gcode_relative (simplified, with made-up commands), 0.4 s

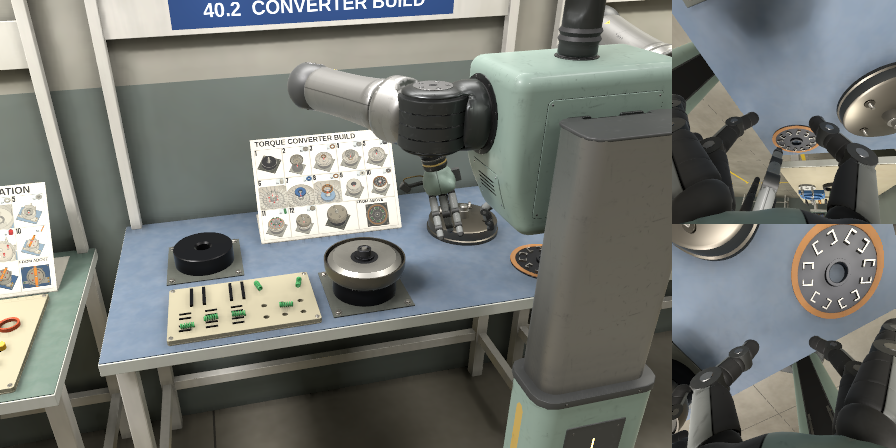R 367 -98 130, 15 -9 -98, -48 -88 1, 59, tips 0 -39 145, 23 103 129, 0 37 147, -23 102 129. L 424 35 138, -11 -25 -96, 95 -32 -3, 59, tips 0 39 145, 23 -102 129, 0 -37 146, -23 -101 131. Base. Camera -803 591 827, 86 -19 -47, -22 -97 -2

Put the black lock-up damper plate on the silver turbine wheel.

T1 G91 G1 X6.5 Y-62.5 Z-21.7 A1.4 B2.6 C-15.7 S58.8
T2 G91 G1 X-8.0 Y-50.3 Z-24.0 A3.5 B-1.6 C4.6 S58.4
